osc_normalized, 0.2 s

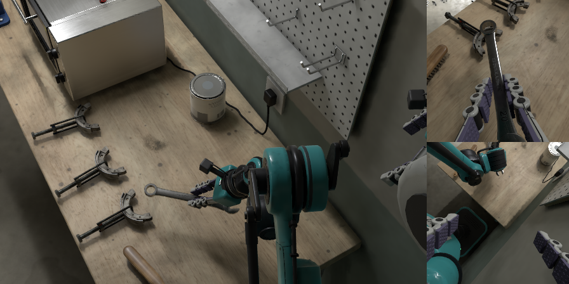R 299 -197 517, 37 23 -90, 52 -85 0, 116. L 614 49 133, 52 37 -77, 74 -65 18, 20. Camera -60 392 1349, 52 -30 -80, -50 -87 0

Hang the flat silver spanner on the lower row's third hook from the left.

[0.000, 0.000, 0.000, 0.000, 0.000, 0.000, -1.00, 0.047, -0.018, 0.102, -0.050, -0.085, -0.214, 1.00]
